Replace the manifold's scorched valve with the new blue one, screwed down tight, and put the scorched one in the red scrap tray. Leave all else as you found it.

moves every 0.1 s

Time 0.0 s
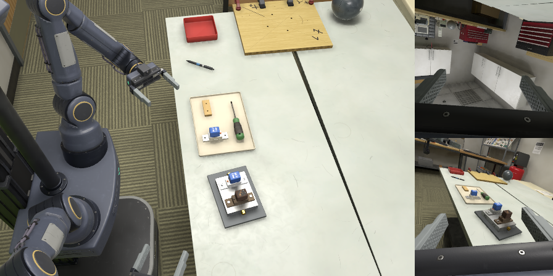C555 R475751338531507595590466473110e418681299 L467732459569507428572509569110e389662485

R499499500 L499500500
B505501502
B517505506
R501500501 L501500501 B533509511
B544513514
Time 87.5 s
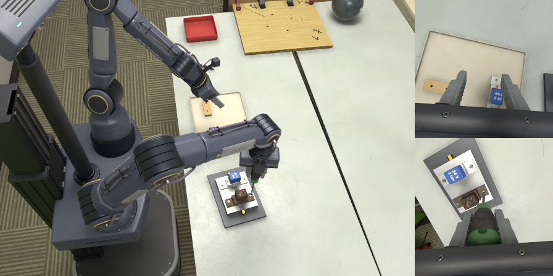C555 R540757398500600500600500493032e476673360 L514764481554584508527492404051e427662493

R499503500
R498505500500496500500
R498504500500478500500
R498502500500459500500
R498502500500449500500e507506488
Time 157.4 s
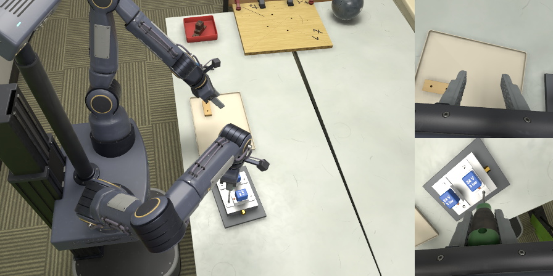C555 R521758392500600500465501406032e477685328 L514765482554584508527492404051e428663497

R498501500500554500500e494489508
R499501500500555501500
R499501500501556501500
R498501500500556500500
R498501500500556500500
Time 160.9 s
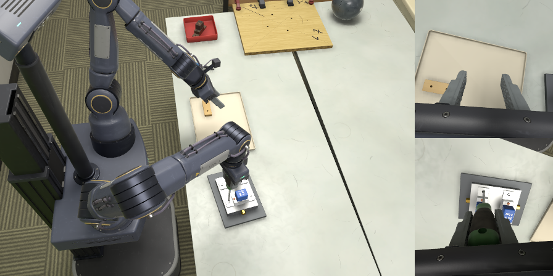C555 R520757392500600500441500581032e468672340 L514765482554584508527492404051e428663497

R499499499499445500500
R500500499500446500500
R499499500500446500500
R499499500500447500500
R500499500500445499500e508511490
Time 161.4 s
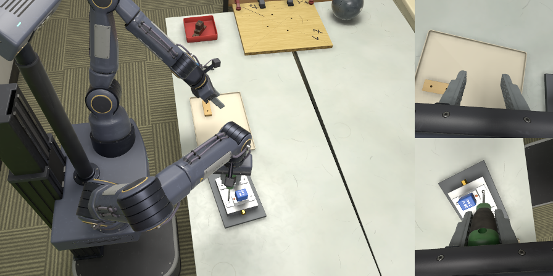C555 R520757392500600500400500497032e471676335 L514765482554584508527492404051e428663497

R500500499500446499500
R500500499500445500500
R499499500500445500500
R500499500500447500500e510513490
R500499500500446499500
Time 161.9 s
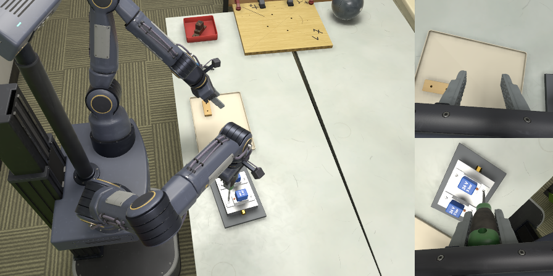C555 R521757392500600500447500415032e475682330 L514765482554584508527492404051e428663497

R500500500500446499500
R499500501500448500500
R499503501500468500500
R499505500500491500500
R498504500500520500500e500499502
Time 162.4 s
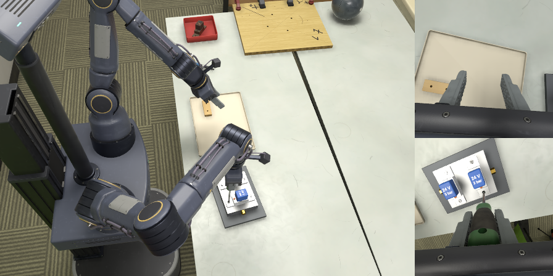C555 R521758392500600500498500400032e479687327 L514765482554584508527492404051e428663497

R498501500500541500500
R499501499500552500500
R499501499500555500500
R498501500500556500500
R498501500500556500500e494490509
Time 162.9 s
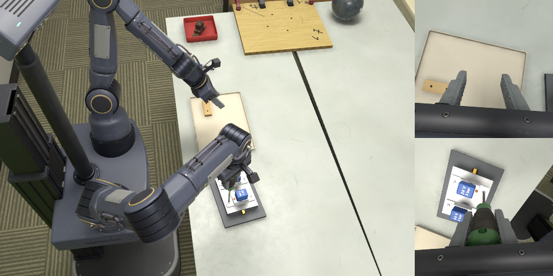C555 R520758392500600500419500441032e475681331 L514765482554584508527492404051e428663497

R498501500500556500500
R498501500501555500500
R498501500501555500500
R499501500500556500500
R499501501500554501500
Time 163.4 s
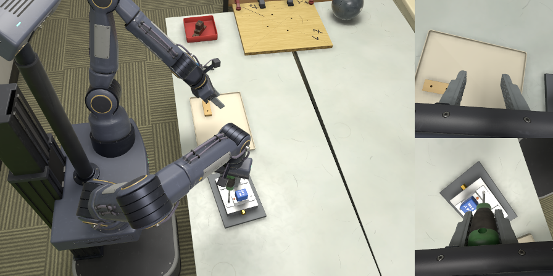C555 R520758392500600500406500534032e471675336 L514765482554584508527492404051e428663497

R499501501501555500500e497495507
R498501500501556500500
R499501500501556500500
R499501501500556500500
R499501501500557500500
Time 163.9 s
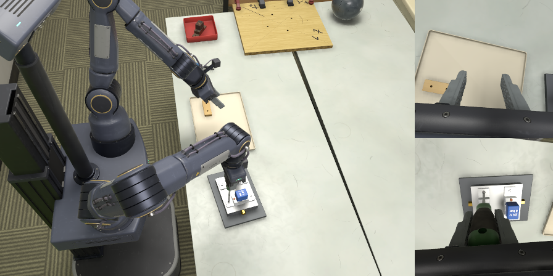C555 R520758393500600500477500597032e468672341 L514765482554584508527492404051e428663497

R499501501501555500500
R500501500501555500500
R500501500500555500500
R500501500500556500500e499497506
R500501500500555500500
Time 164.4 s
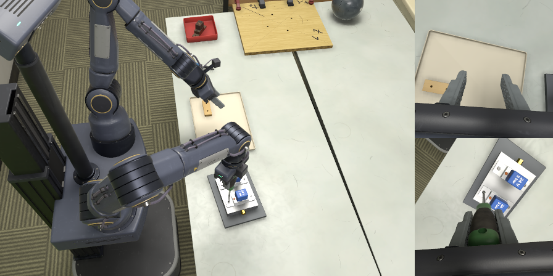C555 R520758393500600500568500573032e466669345 L514765482554584508527492404051e428663497

R500502500501556500500
R500501500500555500500
R499501500500552500500
R499501500500533500500
R499501499500514499500
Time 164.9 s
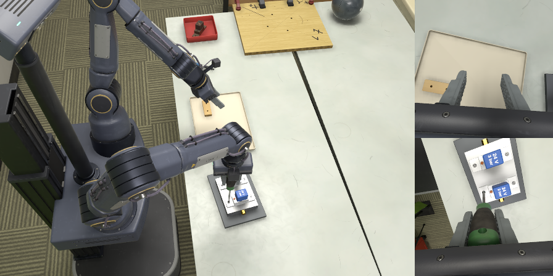C555 R521758393500600500600500505032e465667349 L514765482553584508527492404051e428663497

hold
hold
R500498499
R499495499500497500500
R499494500500478500500
R499496500500458500500
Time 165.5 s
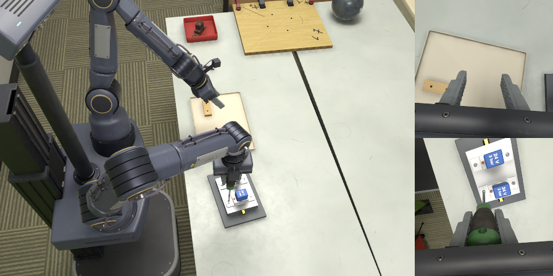C555 R521757393500600500599500516032e464667348 L514765482554584508527492404051e428663497

R499499500500448500500
R498499500500446500500e505506490
R498499500500446500500
R498499499500446500500
R499500499500445500500
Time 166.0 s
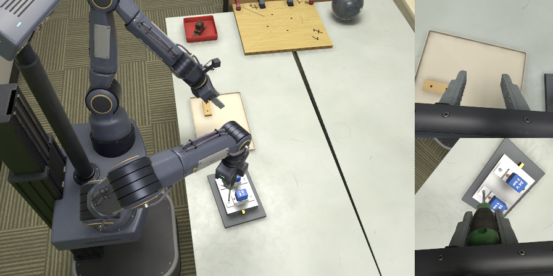C555 R520757393500600500543500590032e466669344 L514765482554584508527492404051e428663497

R499500499500446500500
R499499500500446500500
R499499500500445500500
R499499499500445499500e506507490
R499499499500446499500
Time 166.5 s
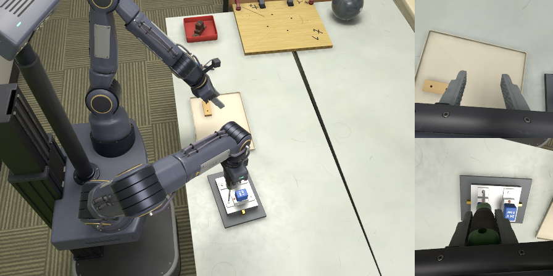C555 R520757393500600500450500586032e468672340 L514765482554584508527492404051e428663497

R499499499500446500500
R499499499500445500500
R500499499500445500500
R499500500500446500500e508510490
R500500500500445499500
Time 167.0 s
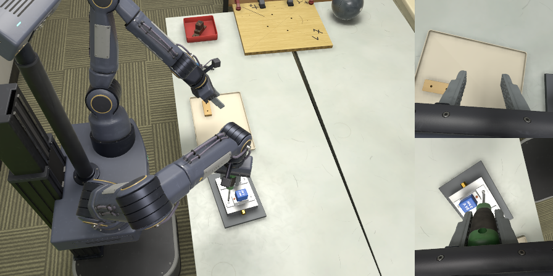C555 R520757392500600501400500506032e471676335 L514765482554584508527492404051e428663497

R500499499500446499500
R499499500500445499500
R500499500500445500500e510513490
R500499500499446500500
R500499500500446500500
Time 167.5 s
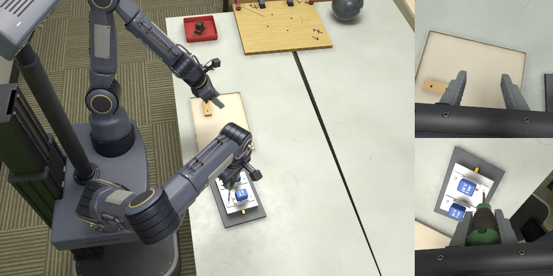C555 R521757392500600500440500420032e475681330 L514765482554584508527492404051e428663497

R499500501500446499500
R499500500500450499500e510515491
R499503500500467500500
R500506500500490500500
R499504500500519500500
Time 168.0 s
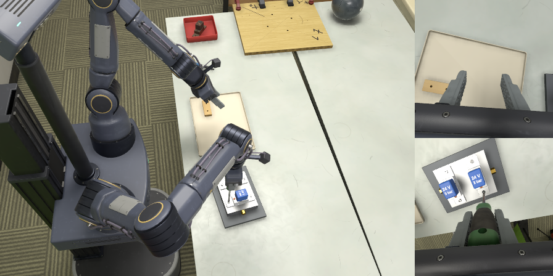C555 R521758392500600501502501400032e479687327 L514765482554584508527492404051e428663497

R498501500500542500500
R498501499500553500500
R498502500500555500500
R499501500500555500500
R499501500500556501500e494491509
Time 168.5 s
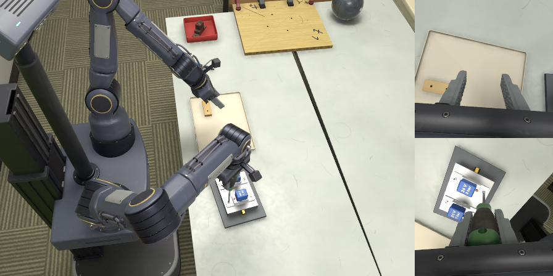C555 R520759392501600500426500433032e475680332 L514765482554584508527492404051e428663497

R498502500501556500500
R498502500500554500500
R498502500500555500500
R499501500501556500500
R498502500501555500500e496494507
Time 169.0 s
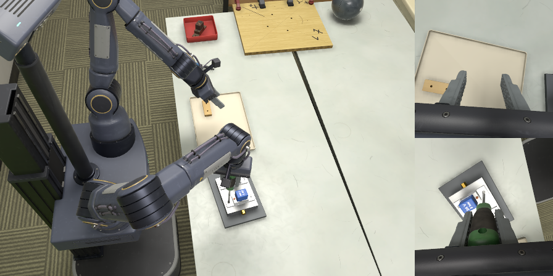C555 R520759392500600500403500525032e471675337 L514765482554584508527492404051e428663497

R499502501500556500500
R499502501500555500500
R499502501501555500500
R499502500501554500500
R499502500501555500500
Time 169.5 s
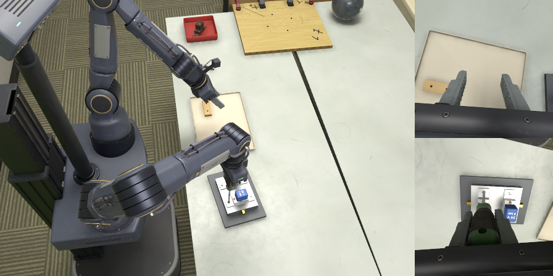C555 R520759393500600500467500594032e468672341 L514765482554584508527492404051e428663497

R499502501500556500500
R499502501500555500500e498497506
R500502500501555500500
R500502500501555500500
R500502500500555500500
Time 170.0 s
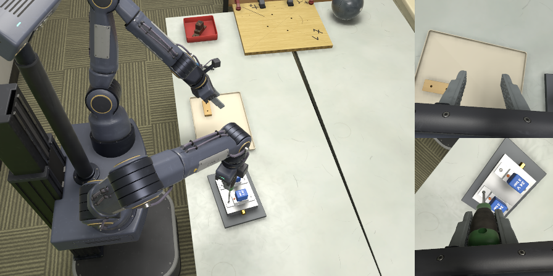C555 R520759393500600500560500580032e466669345 L514765482554584508527492404051e428663497

R500502500500555500500
R500502500500554500500
R499501500500551499500
R499498499500534499500
R499495499500510500500
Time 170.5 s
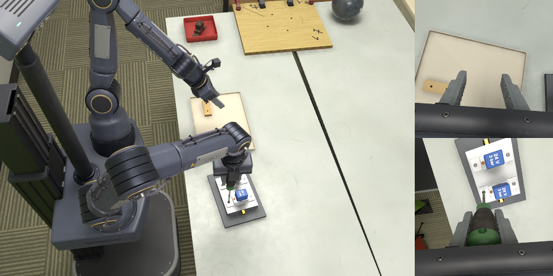C555 R521759393500600500600500506032e464667349 L514765482553584508527492404051e428663497

R499494500500481500500
R499496500500458500500e503503492
R498499499500447500500e505505490
R498500499500446500500
R498499500500446500500
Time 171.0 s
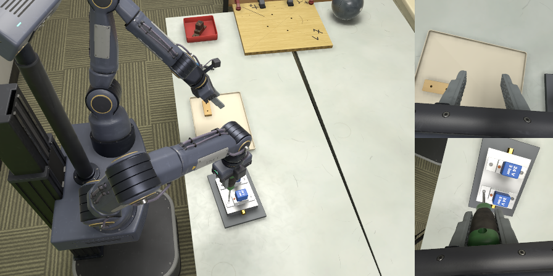C555 R520757393500600500575500566032e465668346 L514765482554584508527492404051e428663497

R499499500500446500500
R499499500500447500500
R499500499500446500500
R499499499500446500500e506506490
R499499499500445500500
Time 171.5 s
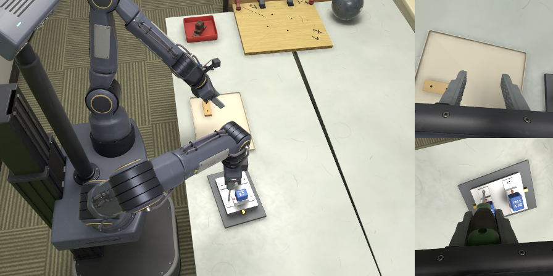C555 R520757393500600500487500599032e467671342 L514765482554584508527492404051e428663497

R499499499500446500500
R499500500500447500500
R499499500500445499500
R499499499500445499500e506509490
R499499499500446500500
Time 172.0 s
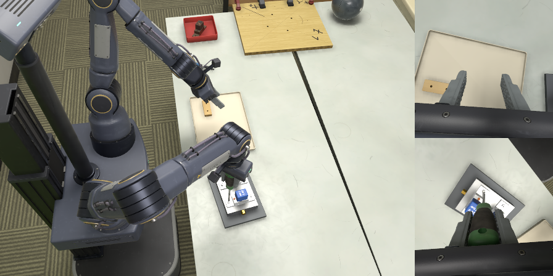C555 R520757392500600500410500543032e469674337 L514765482553584508527492404051e428663497

R500500499500446500500
R500499500500447500500
R500499500500447500500
R500499500500447499500
R500500500500445499500e509512489
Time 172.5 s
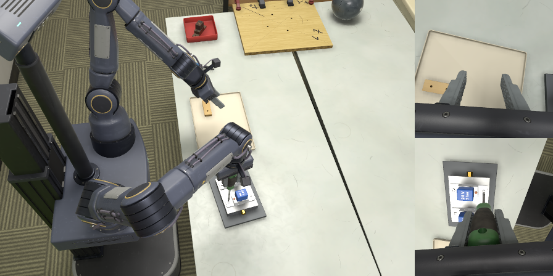C555 R521757392500600501414500449032e473678333 L514765482554584508527492404051e428663497

R499499500500446500500
R500500500500445500500
R500499500500446499500
R499499500500449499500e509514491
R499499500500469500500
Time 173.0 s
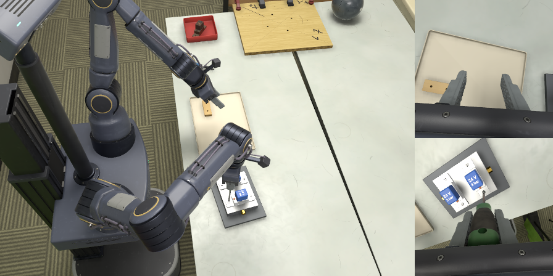C555 R521757392500600501493501400032e477685328 L514765482554584508527492404051e428663497

R499500500500488500500
hold
hold
R499502500500500500500
R499505500500503500500
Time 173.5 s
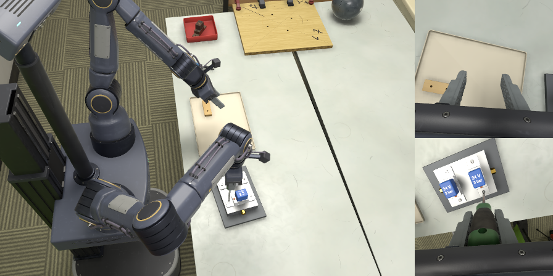C555 R521758392500600501503501400032e478686327 L514765482554584508527492404051e428663497

R499505500500521500500
R499502500500542500500
R499502500500552500500
R499502499500555500500
R498502499500554500500e493491508
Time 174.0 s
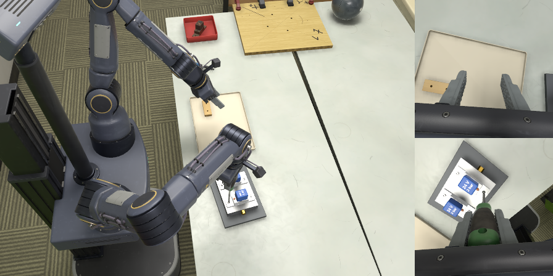C555 R521759392500600500440500420032e475681331 L514765482554584508527492404051e428663497

R498502499500555500500
R498502500500554500500
R498502500500556500500
R498502500500556500500
R499502500501555500500
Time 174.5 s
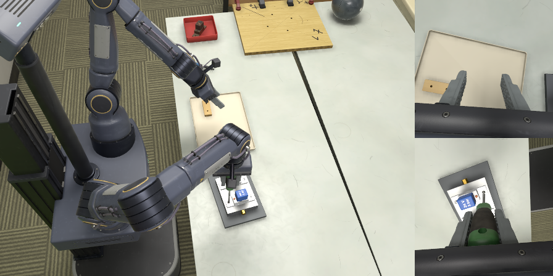C555 R520759392501600500400501506032e471676336 L514765482554584508527492404051e428663497

R499502500501555500500e497494507
R499502500501556500500
R499502501500554500500
R499502501500555500500
R499502501501556500500
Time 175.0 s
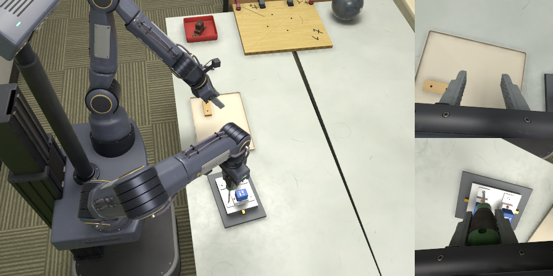C555 R520759393500600500450500586032e469672341 L514765482554584508527492404051e428663497

R499502500501555500500
R499502500501554500500
R499502500500555500500e498497506
R500502500500554500500
R500502500501555500500
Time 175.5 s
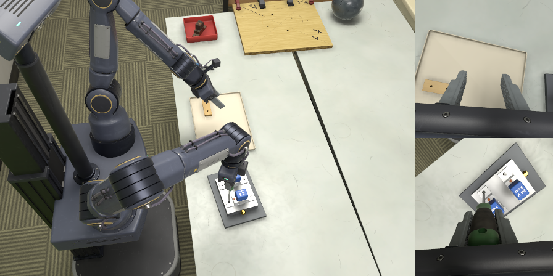C555 R520759393500600500543500590032e467669344 L514765482554584508527492404051e428663497

R500502500501555500500
R500502500500554500500
R500502500500556500500
R499501500500551500500
R499498500500533500500
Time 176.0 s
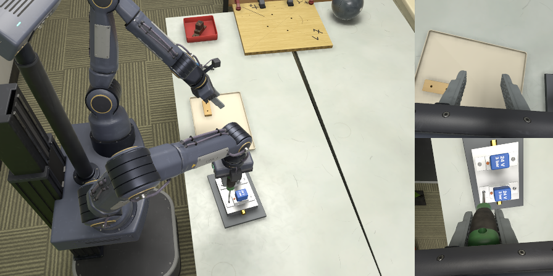C555 R521759393500600500599500515032e465667349 L514765482554584508527492404051e428663497

R499495500500510500500
R499494500500481500500
R499497499500459499500e503504491
R498499499500448500500
R498499499500446500500
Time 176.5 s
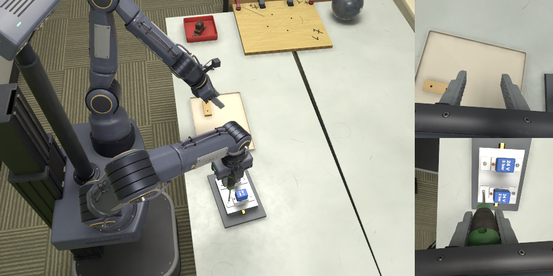C555 R520758393500600500586500550032e465668347 L514765482554584508527492404051e428663497

R499499500500445500500
R498499500500446500500
R498500500500446500500
R499499499500446500500
R499499499500446500500e506507491
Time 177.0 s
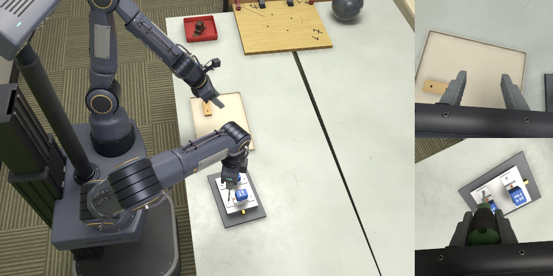C555 R520757393500600500506500600032e466670343 L514765482554584508527492404051e428663497

R499499499500446500500
R499500499500446500500
R499499499500445500500
R499499500500447500500
R500499500500446499500e507508490
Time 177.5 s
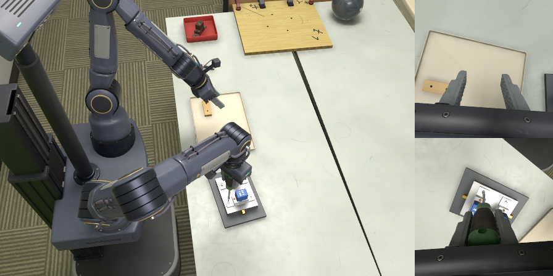C555 R520757392500600500421499561032e469673339 L514765482554584508527492404051e428663497

R500500499500445499500
R499500499500445500500
R499499500500447500500
R500499500500445499500
R500499499500446499500e508511490
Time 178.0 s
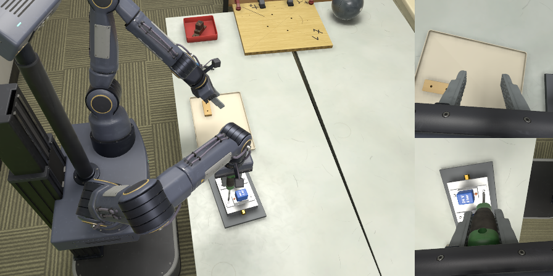C555 R520757392500600500405500467032e472677334 L514765482554584508527492404051e428663497

R499499500500446500500
R500499500500446500500
R500500500500446499500
R500499501500446499500e510514491
R499500500499449500500
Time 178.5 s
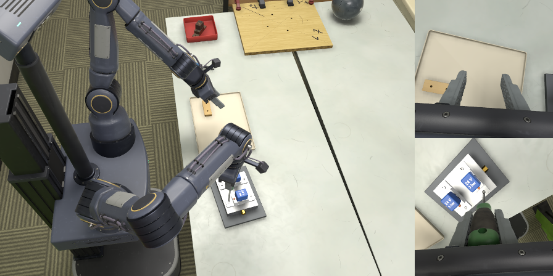C555 R521757392500600501474501403032e476683329 L514765482554584508527492404051e428663497

R500503500500467500500
R499506500500491500500
R498504500500520500500
R498502500500542500500
R499502499500553500500
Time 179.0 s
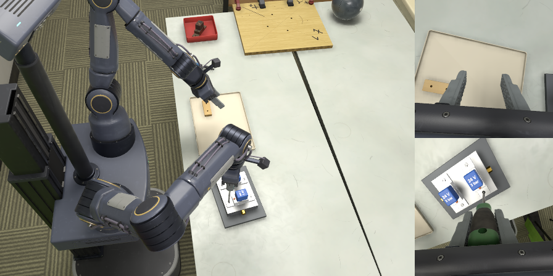C555 R521759392500600500474501403032e477684329 L514765482554584508527492404051e428663497

R499502500500555500500e494490508
R498502500500556500500
R498502500500555500500
R498502500501555500500
R498502500501556500500
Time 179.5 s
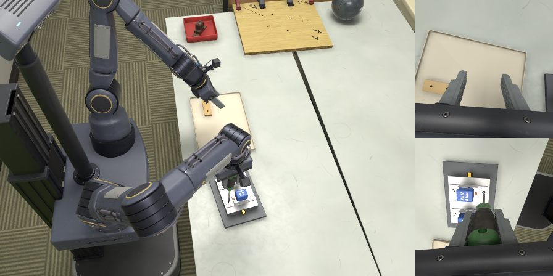C555 R520759392500600500406500467032e473678334 L514765482554584508527492404051e428663497

R498502500501556500500
R499502500500555501500e496494508
R499502500500556501500
R499502501500555500500
R498502501500555500500
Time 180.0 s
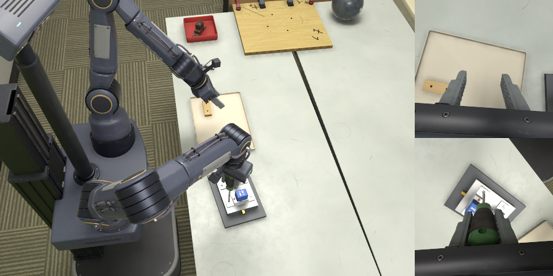C555 R520759392500600500420500560032e470673339 L514765482554584508527492404051e428663497

R498502500501555500500
R499502500501556500500e496495506
R499502501501556500500
R499502501500556500500
R499502501500556500500
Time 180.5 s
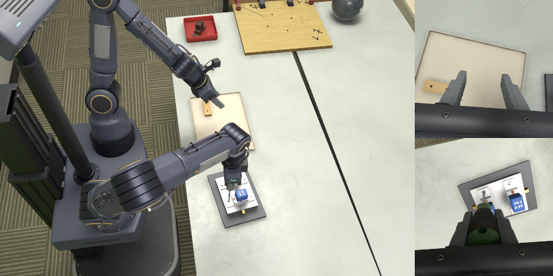C555 R520759393500600500506500600032e467670343 L514765482554584508527492404051e428663497

R500502500501556500500
R500502500501556500500
R500502500501556500500e498497506
R500502500500556500500
R500502500500556500500
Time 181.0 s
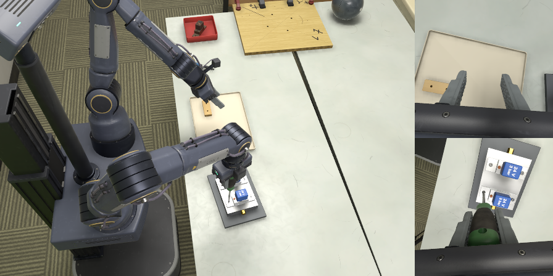C555 R521759393500600500587500550032e466668347 L514765482554584508527492404051e428663497

R499502500500551500500
R499502499500534499500
hold
R499502499500503500500
hold
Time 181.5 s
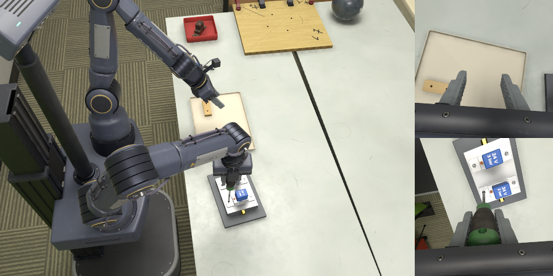C555 R521759393500600500600500504032e464667350 L514765482554584508527492404051e428663497

R499501499
R499498499
R499495499500497500500
R499494500500479500500
R499496500500459500500
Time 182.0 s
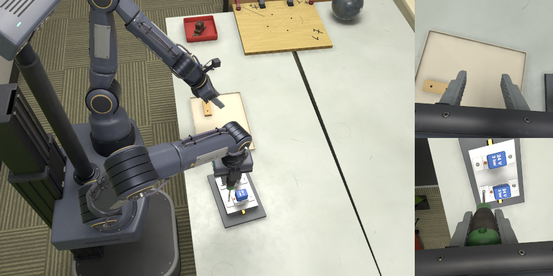C555 R521758393500600500597500524032e464667349 L514765482554584508527492404051e428663497

R499499500500448500500e505505491
R498500499500445500500
R498500499500445500500
R498499500500445500500
R499499500500446500500
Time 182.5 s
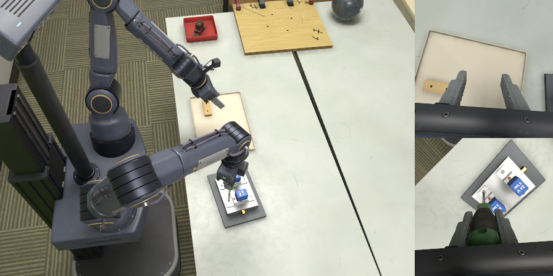C555 R520758393500600500534500594032e466669345 L514765482554584508527492404051e428663497

R499499499500446500500
R499499499500446500500e505506490
R499499499500446500500
R499500499500446500500
R499499499500446499500
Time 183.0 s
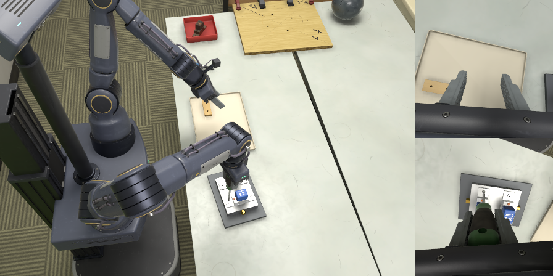C555 R520758392500600500442500581032e468672341 L514765482554584508527492404051e428663497

R499499499500445499500
R499499499500445500500e507508490
R499500500500446500500
R500500500500449500500
R499503500500468500500
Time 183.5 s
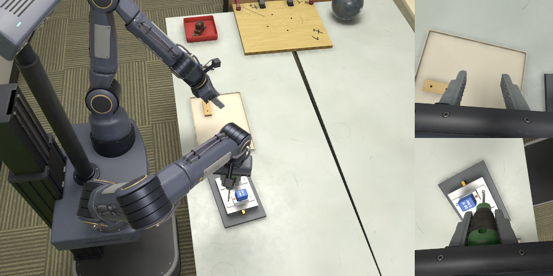C555 R520758392500600500400500501032e471675336 L514765482554584508527492404051e428663497

R499505500500491499500
R499504500500521499500
R499501500500543500500
R499501500500555501500
R499502500500558500500e497495508
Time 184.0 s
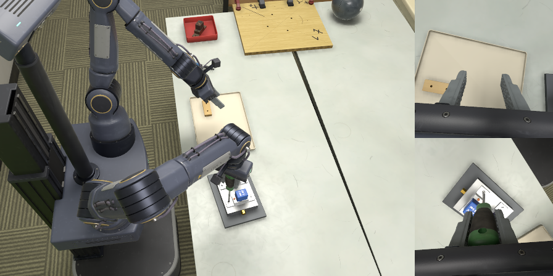C555 R520759392500600500416500553032e470674338 L514765482554584508527492404051e428663497

R498502500500559500500
R499502500501559500500
R499502500501559500500
R499502501500560500500
R499502501500559500500
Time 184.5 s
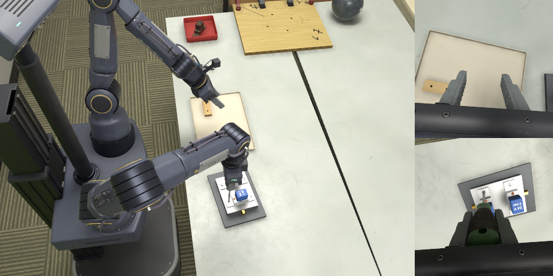C555 R520759393500600500501500600032e467670343 L514765482554584508527492404051e428663497

R500502500501560500500
R500502500501560500500e498497506
R500503500501557500500
R499502500501539500500
hold
